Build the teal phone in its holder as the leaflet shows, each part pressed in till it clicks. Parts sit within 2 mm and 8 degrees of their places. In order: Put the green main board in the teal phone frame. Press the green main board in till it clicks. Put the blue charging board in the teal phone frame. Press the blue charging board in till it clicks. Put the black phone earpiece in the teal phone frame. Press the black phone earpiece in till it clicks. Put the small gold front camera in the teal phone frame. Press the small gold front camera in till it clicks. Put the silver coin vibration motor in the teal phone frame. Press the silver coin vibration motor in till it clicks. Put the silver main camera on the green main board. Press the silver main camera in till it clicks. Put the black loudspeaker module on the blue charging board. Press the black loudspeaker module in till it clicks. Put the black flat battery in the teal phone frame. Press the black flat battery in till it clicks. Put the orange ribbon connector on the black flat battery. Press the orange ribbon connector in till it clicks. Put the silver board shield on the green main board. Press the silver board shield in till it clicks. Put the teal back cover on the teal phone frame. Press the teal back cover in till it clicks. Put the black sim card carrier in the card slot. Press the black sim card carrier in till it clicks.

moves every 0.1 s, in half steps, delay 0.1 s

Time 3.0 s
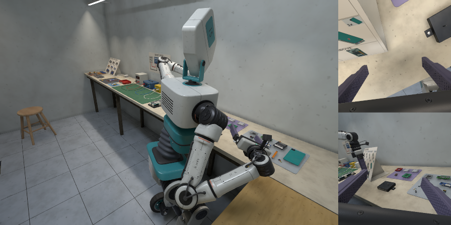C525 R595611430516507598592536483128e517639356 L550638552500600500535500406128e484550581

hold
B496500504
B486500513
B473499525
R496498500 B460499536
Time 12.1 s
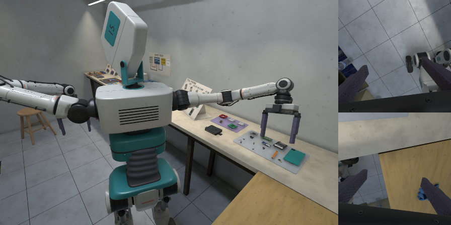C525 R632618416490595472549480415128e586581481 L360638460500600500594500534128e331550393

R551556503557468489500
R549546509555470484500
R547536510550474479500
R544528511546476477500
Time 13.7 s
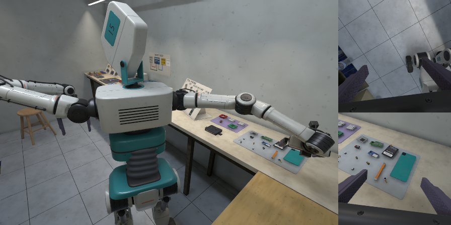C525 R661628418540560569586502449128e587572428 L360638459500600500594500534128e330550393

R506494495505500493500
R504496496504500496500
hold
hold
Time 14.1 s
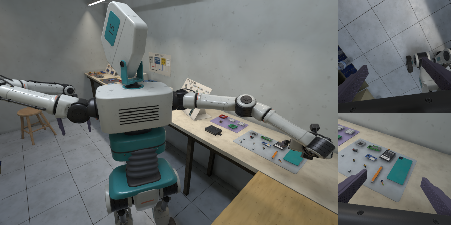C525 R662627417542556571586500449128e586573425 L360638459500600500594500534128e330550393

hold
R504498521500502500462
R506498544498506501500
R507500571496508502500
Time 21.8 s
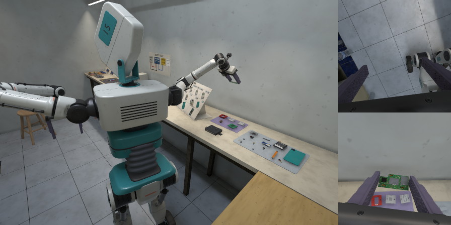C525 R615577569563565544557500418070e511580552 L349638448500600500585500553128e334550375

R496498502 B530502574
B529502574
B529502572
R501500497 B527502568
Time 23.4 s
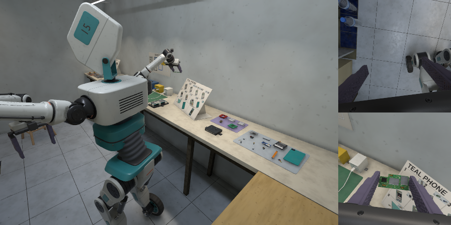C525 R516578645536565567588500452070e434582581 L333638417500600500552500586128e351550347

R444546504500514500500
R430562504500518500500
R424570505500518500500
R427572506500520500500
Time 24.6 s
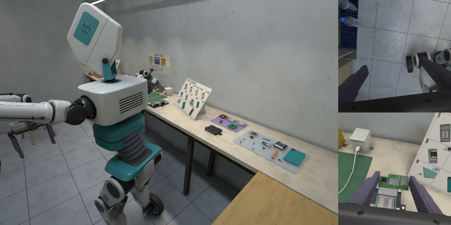C525 R476627648557565551567499425070e408619552 L333638417500600500552500586128e351550347

R497578499
R497550499
R500524500
R500508500e508508498
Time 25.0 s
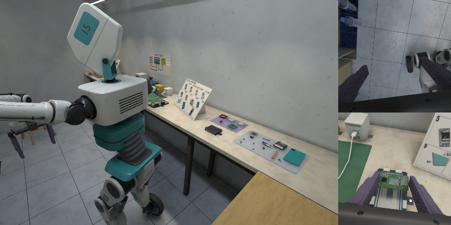C525 R475642647557565551566500425070e410624548 L333638417500600500552500586128e351550347

hold
hold
R510514511
R521528523
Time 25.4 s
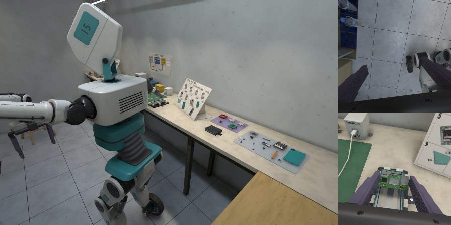C525 R476643648557565551566500425070e411625549 L333638417500600500552500586128e351550347

R525534528
R522532525
R513524516
R503516505
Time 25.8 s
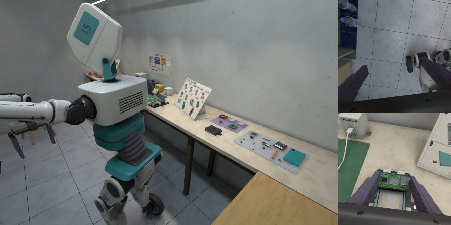C525 R481650653557565550566500425070e416626552 L333638417500600500552500586128e351550347

R500514500
R499514498
R500512500
R500508500
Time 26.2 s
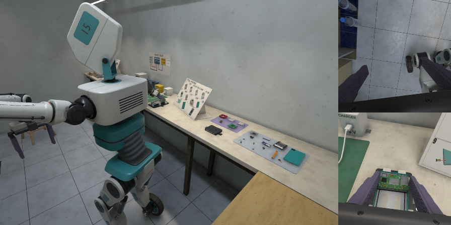C525 R481653654557565551566500425070e416628551 L333638417500600500552500586128e351550347

R500504500
R500502500500502500506
hold
hold
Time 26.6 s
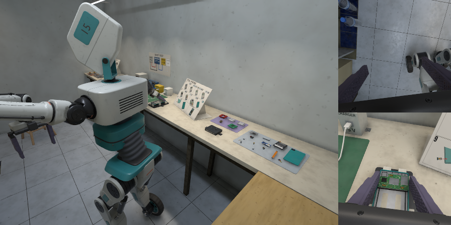C525 R481654654557565550566500425070e417628551 L333638417500600500552500586128e351550347

hold
hold
R500500500
hold
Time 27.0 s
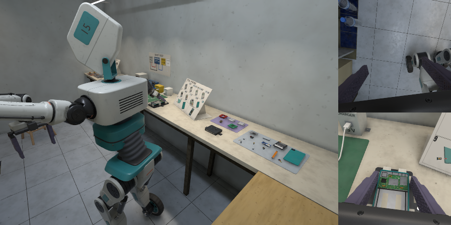C525 R481654654557565550566500425076e417628551 L333638417500600500552500586128e351550347

hold
R500494500
R500488500500500500460
R501492502500500500460
R504502503500500500460
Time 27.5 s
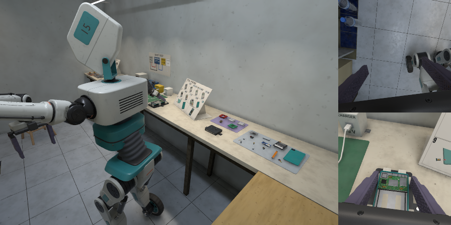C525 R481652654557565550566500425076e416627552 L333638417500600500552500586128e351550347

hold
hold
R500500500500500500460
R500502500500500500463
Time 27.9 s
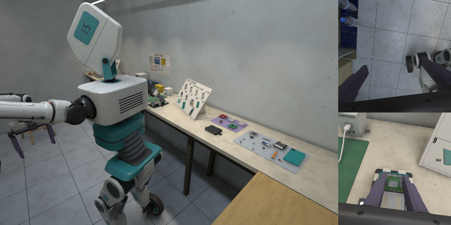C525 R481653654557565550566500425036e417627552 L333638417500600500552500586128e351550347

hold
hold
hold
hold
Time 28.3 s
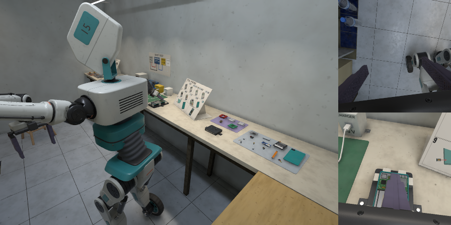C525 R481653654557565550566500425000e417627552 L333638417500600500552500586128e351550347

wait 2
R500502500
R500504500
R500504500
R500506500
R497512499
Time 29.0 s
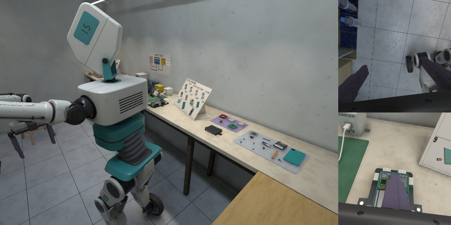C525 R481654654557565550566500425000e417628552 L333638417500600500552500586128e351550347

R497516499
R497522499
R497528499
R496532497
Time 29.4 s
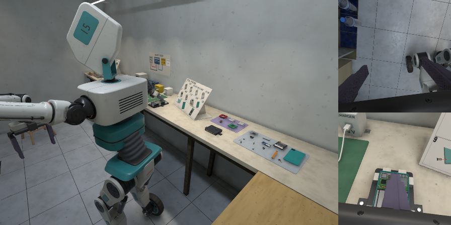C525 R481654654558563551566501425000e417628551 L333639416500600500552500586128e351549347

R496534497
hold
hold
R499514498
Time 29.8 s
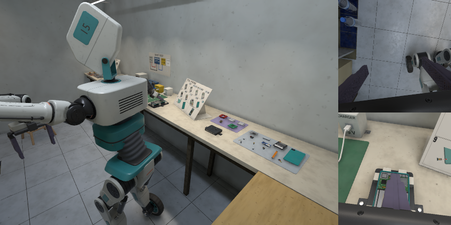C525 R481654654559562552566501425000e417629550 L333639416500600500552500586128e351550347

R499490498493498504540
R501452502495500503540
R502410504500500500540
R500398500500500500540
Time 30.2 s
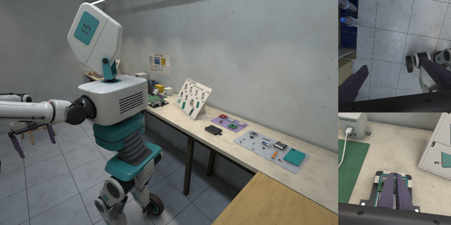C525 R481644654558564551566500425028e415624554 L333638417500600500552500586128e351550347

R502402499500500500540
R513406495500498500528e497462529
R525410487500494500500e503466528
R539414480500492500500
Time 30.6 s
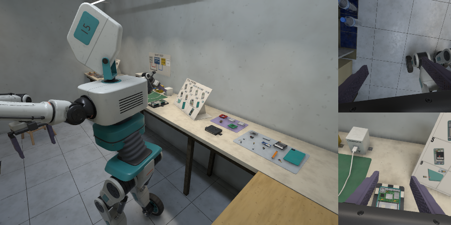C525 R484623653556564552568500426074e413615560 L333638417500600500552500586128e351550347

R549420477500490500500
R551422477500488500500
R553424476500488500500
R554426475500490500500
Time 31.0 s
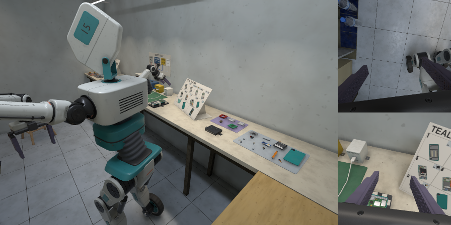C525 R495605647551565557574500433074e416606567 L333638417500600500552500586128e351549347

R555426472499490498500
R555428472499488498500e540452540
R559430470500486500500
R560432472502486499500
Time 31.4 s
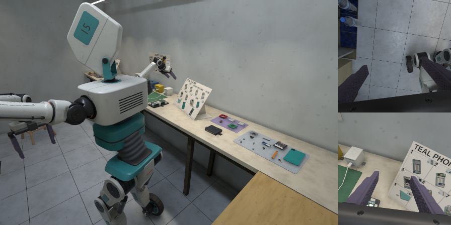C525 R508589641546565561580500440074e425594576 L333638417500600500552500586128e351550347

R558436473502488499500
R545450477500492500500
R529468486500494500500
R513484495
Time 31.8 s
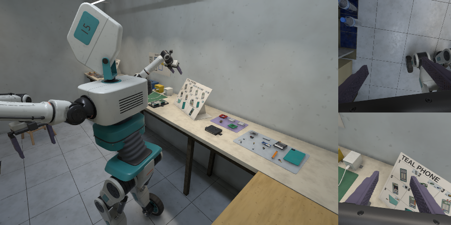C525 R518578636541565564584500446074e434584581 L333638417500600500552500586128e351550347

hold
R500500500
hold
B499500499
B498500494
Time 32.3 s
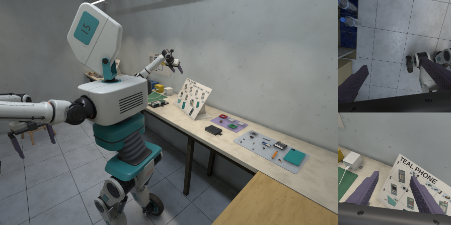C525 R518577635541564565584500447074e435583581 L333638417500600500552500586128e351550347

B494500484
B490500471
R505500497 B486501460
R505500497 L501500502 B482501451
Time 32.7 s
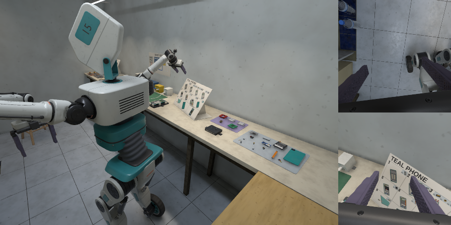C525 R533577628545564562581500441074e449583579 L334638422500600500557500582128e347550352

B479501442
B477501435
R504500498 B475502430
R502500499 B474502427
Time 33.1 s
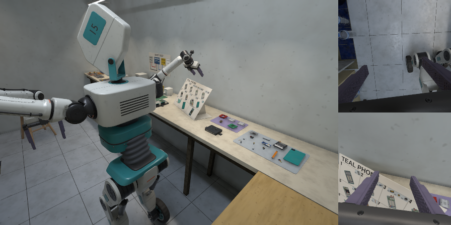C525 R573577601556564552568500427074e483583568 L338639436500600500571500570128e337549366

L500500500 B474502425
R500500500 B474502426
B474502428
L500500500 B476501432
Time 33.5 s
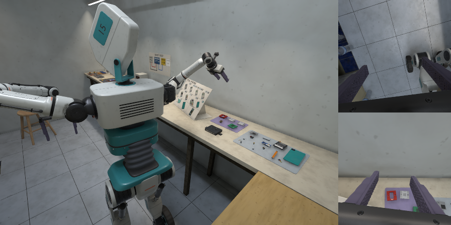C525 R613577558566564538550500413074e518583547 L347638452500600500586500552128e330549384

B478501438
B481501446
B484501455
R496500502 B487500464
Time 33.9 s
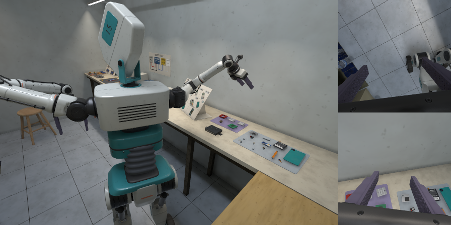C525 R638577518572564525533500406074e541583526 L357638463500600500594500535128e328549399

R497500504 B491500475
L499500498 B496500487
R498498505
hold
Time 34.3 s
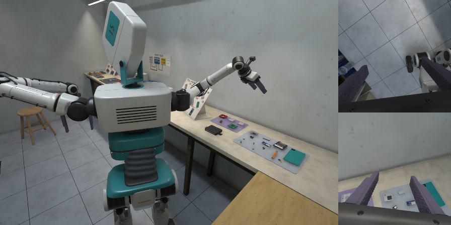C525 R645577503574564521527500404074e546583520 L360638466500600500596500529128e327550402

hold
hold
hold
hold
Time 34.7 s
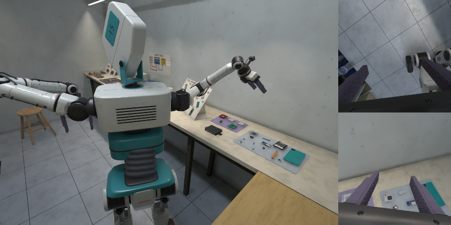C525 R644577504574564520527500404074e546583520 L360638466500600500596500529128e327550402

R506516490500496500500
R514534479500494500500
R523554466500490500500
R528570457500486500500
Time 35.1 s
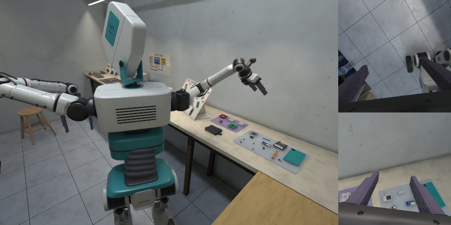C525 R647582501573564523530500405074e548584519 L360638466500600500596500529128e327550402

R529578452500484500500
R529580452500484500500
R528580454500486500500
R528580454500486500500
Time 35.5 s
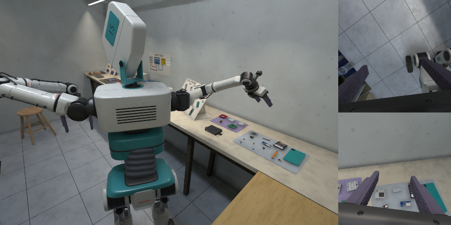C525 R653600491570564532542500409074e556586515 L360638466500600500596500529128e327550402

R528582457500486500500
R526584458498488501500
R523586461498488501500
R519588466500490500500e532514470
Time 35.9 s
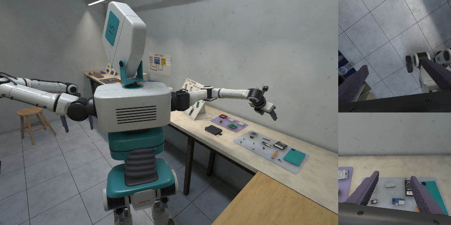C525 R659619481566564539551500414074e565586508 L360638466500600500596500529128e327550402

R514592475500494500500e527512473
R511596481498496501500
R506598490
R501594497500500500500
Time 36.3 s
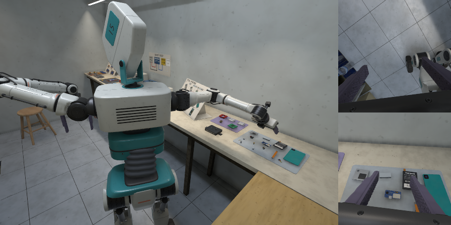C525 R662640476564564543556500417074e570588502 L360638466500600500596500529128e327550402

R499572498
R499546498
R499522498
hold
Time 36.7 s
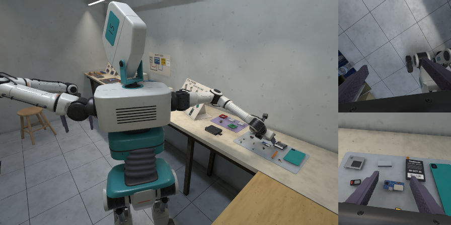C525 R662654476564564543556500417074e571589501 L360638466500600500596500529128e327550402

hold
hold
hold
R505510502498500501497
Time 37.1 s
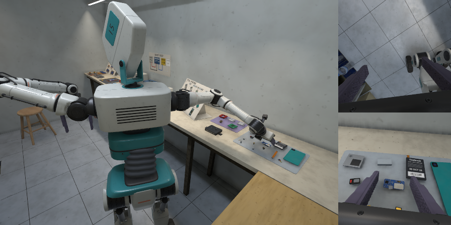C525 R662654476564564543556500417074e571589501 L360638466500600500596500529128e327550402

R511518504
R508518503
R503516501e506492495
R499512498500500500497e508486494
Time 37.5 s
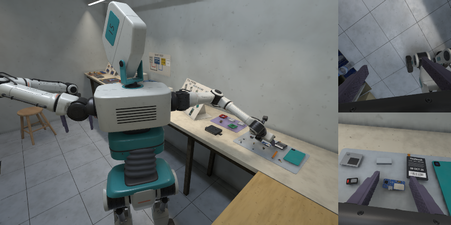C525 R664658476563565543556500417071e573589499 L360638466500600500596500529128e327550402

R499508498e506488495
R500504500500500500497
R500502500
hold
